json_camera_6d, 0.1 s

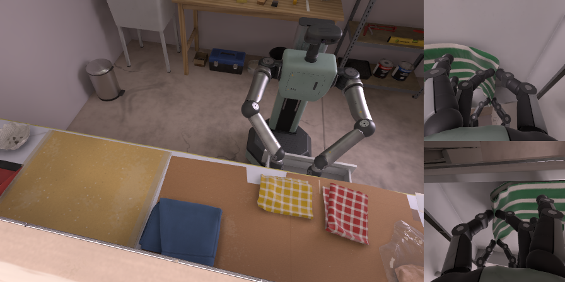R 391 310 1617, 13 76 64, 21 -65 73, 0, tips 0 -10 143, 23 80 145, 0 8 145, -23 77 145. L 508 331 1599, -22 70 68, -22 65 -73, 0, tips 0 11 144, 23 -78 145, 0 -7 146, -23 -78 145. Base. Camera 1979, 1 -61 -79
{"right": {"position": [0.391, 0.310, 1.617], "rotation": [-0.968, -0.042, 0.247, 0.214, -0.648, 0.731], "gripper": 0.000, "thumb": [0.000, -0.010, 0.143], "index": [0.023, 0.080, 0.145], "middle": [0.000, 0.008, 0.145], "ring": [-0.023, 0.077, 0.145]}, "left": {"position": [0.508, 0.331, 1.599], "rotation": [0.951, 0.309, -0.007, -0.216, 0.647, -0.732], "gripper": 0.000, "thumb": [0.000, 0.011, 0.144], "index": [0.023, -0.078, 0.145], "middle": [0.000, -0.007, 0.146], "ring": [-0.023, -0.078, 0.145]}, "base": [0.000, 0.000, 0.000]}

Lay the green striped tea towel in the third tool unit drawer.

{"right": {"position": [0.385, 0.337, 1.615], "rotation": [-0.971, -0.037, 0.238, 0.210, -0.612, 0.762], "gripper": 0.000, "thumb": [0.000, 0.010, 0.133], "index": [0.023, 0.080, 0.145], "middle": [0.000, -0.022, 0.125], "ring": [-0.023, 0.078, 0.145]}, "left": {"position": [0.503, 0.358, 1.597], "rotation": [0.951, 0.307, -0.014, -0.209, 0.612, -0.763], "gripper": 0.000, "thumb": [0.000, -0.013, 0.132], "index": [0.023, -0.077, 0.145], "middle": [0.000, 0.027, 0.123], "ring": [-0.023, -0.078, 0.145]}, "base": [0.000, 0.000, 0.000]}
